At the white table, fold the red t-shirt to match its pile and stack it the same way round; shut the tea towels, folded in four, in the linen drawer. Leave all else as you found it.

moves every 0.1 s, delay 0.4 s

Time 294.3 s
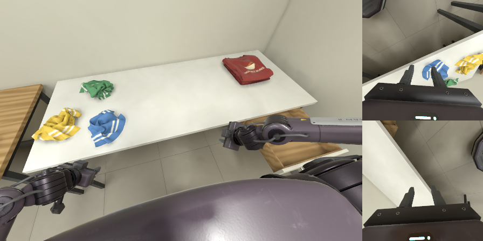C555 R550645332486585551471546416043e627545276 L407645293487587548405475519045e406600185 E485555

B536559500
B536560500
B536560500
B535559499
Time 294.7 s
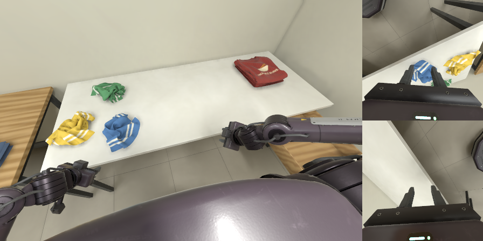C555 R550645332486585551471546416043e627545276 L407645293487587548405475519045e407600185 E485555

B534557500
B533554500
L501499499 B531551500
B528548499
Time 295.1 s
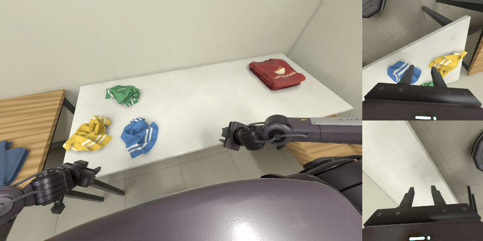C555 R551645332486585551471546416043e628545276 L407645293487587548405475519045e408600184 E485555

B526544500
B523538500
B519532500
B516527500
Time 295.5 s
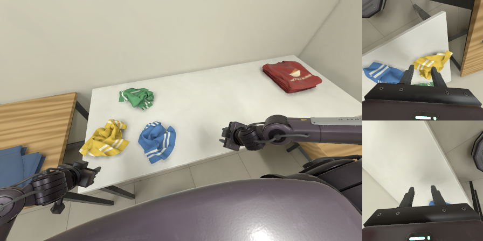C555 R551645332487585551471546416043e628544276 L407645293487587548405475519045e407600185 E485555

B512520500
B508513500
B504507500
hold
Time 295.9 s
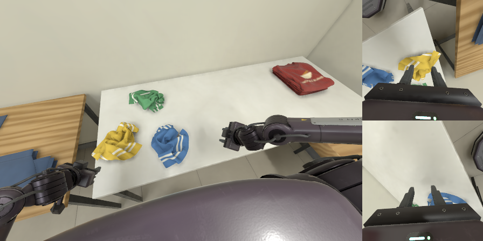C555 R551645332487585551471546416043e627544276 L408645293487587548405476519045e406600185 E485555

hold
hold
hold
hold
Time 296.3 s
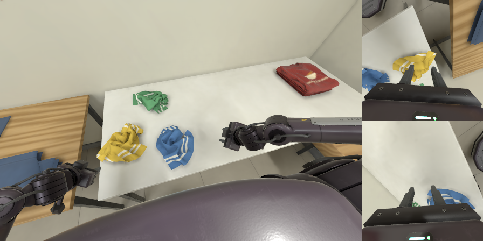C555 R551645332487585551471546416043e625544277 L408645293487587548405475519045e405600185 E485555

hold
hold
hold
hold
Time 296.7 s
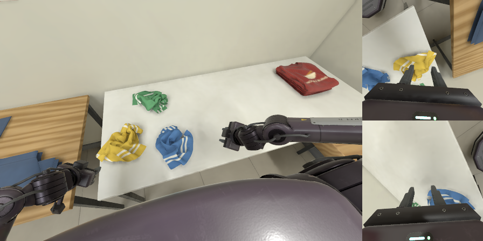C555 R551645332486585551471546416043e624545277 L407645293487587548405475519045e403600186 E485555

E510504
E532511
E553518
E560520
E545515
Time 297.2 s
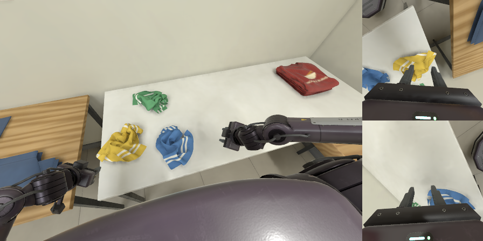C555 R551645332486585551471546416043e624545277 L407645293487587548405475520045e403600186 E485555

hold
hold
hold
hold
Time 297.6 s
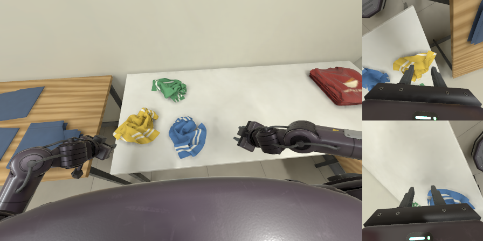C559 R570644321497585553454546424043e631543252 L421644312497587550411475539045e396599208 E497559

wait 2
R499499500500498499500 L502500499500501500500
R498500502499495498500 L506500499499501501500
R498500504498492497500 L510500498498502501500
R497500504498490496500 L512501498498503501500
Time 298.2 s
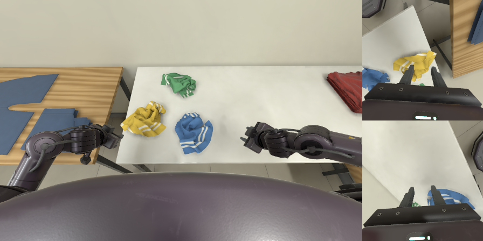C560 R575644317500585553450546427043e631543245 L426644317500587550413475544045e394599214 E500560

R497500506498487494500 L516502498497504501500e491499521
R496500507497485493500 L519501498497504501497e485494530
R495500507497484493500 L519501498497504502500e485494533
R495501507497483493500 L519502497496505502500e489497534
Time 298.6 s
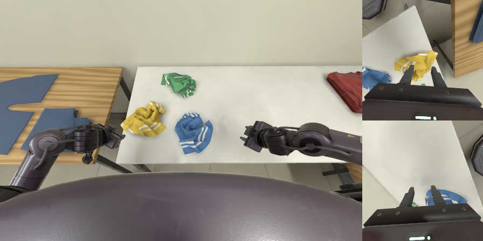C560 R574644318499586552457546423043e631546244 L428644317500587548414475545045e394600217 E500560

R495501507497483493500 L519502497496505501500e494498535
R495500508497484493500 L520501497497505501500e495496536
R495500507497484493500 L521501498497505501500e491487544
R495500507497484493497 L520501498496505502500e488478551
